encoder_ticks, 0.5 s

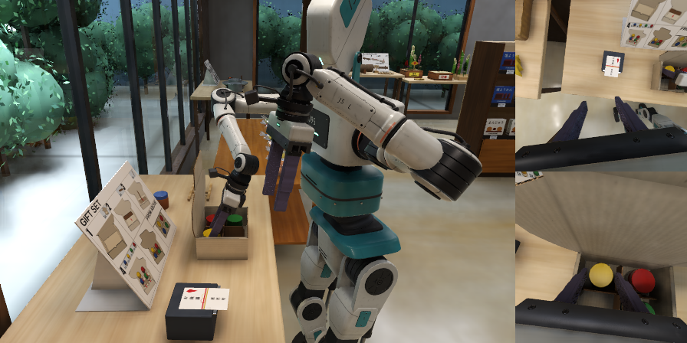R joints 95 15 -118 113 -120 75 -59, 443 -64 69, 41 -10 -91, -25 -97 -1, 66. L joints 120 71 -83 117 108 -109 48, 374 330 369, 18 0 -98, 0 -100 0, 66. Torso joints 400. Base. Camera 607 989 703, -26 -89 -37, -96 28 1
3125,2221,705,3329,679,2897,1378,66,3413,2861,1098,3376,3275,803,2599,66,400,0,0,2048

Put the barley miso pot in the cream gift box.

3270,2395,781,3484,832,2932,1228,84,3413,2861,1099,3376,3275,803,2599,66,400,0,0,2048
